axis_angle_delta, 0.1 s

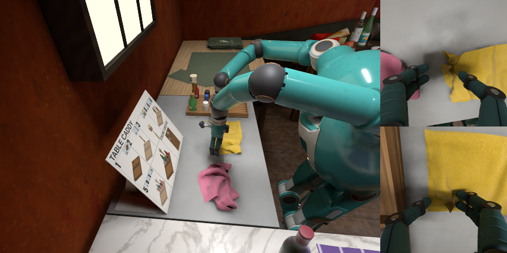R 464 -220 20, -1 4 -100, -14 99 4, 46, tips 0 -32 145, 12 31 147, -12 31 146. L 471 -1 40, 0 -3 -100, -26 -97 3, 55, tips 0 36 145, 12 -35 147, -12 -35 146. Base. Camera 484 718 711, 11 -78 -61, -99 -11 -4

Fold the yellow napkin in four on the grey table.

right position: 0.0 0.0 0.0; gripper: 4.6; thumb: 0.0 0.0 0.0; index: 0.0 0.0 0.0; middle: 0.0 0.1 0.0
left position: -0.3 0.0 1.8; rotation: 0.15 0.00 -0.99 7.8; gripper: 8.9; thumb: 0.0 2.0 0.0; index: 0.0 -1.9 0.0; middle: 0.0 -1.9 0.0
